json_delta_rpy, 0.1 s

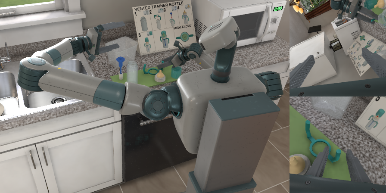R 690 -9 50, 63 45 -63, 67 -73 14, 46. L 585 266 317, 37 -93 -6, 24 16 -96, 128. Base. Camera -729 523 1008, 75 -23 -62, -27 -96 3

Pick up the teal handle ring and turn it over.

{}
